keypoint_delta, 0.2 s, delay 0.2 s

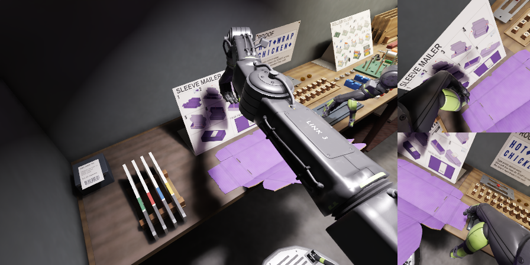R 539 584 658, -13 95 -28, -55 17 81, 89, tips 15 -5 125, 21 99 125, 4 99 125, -13 99 122, -28 100 105. L 121 451 648, 20 88 -44, 37 -48 -79, 0, tips 15 -42 124, 21 -51 126, 4 -50 125, -12 -51 122, -27 -53 109. Base. Camera 1495, -5 69 73, 100 7 0

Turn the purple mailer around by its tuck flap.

R500500500502499497497501504t500500499i500500500m500500500r500500500l500500500 L529497492481499493486499494t501498499i499502499m500499500r500499500l500499500 B500500500
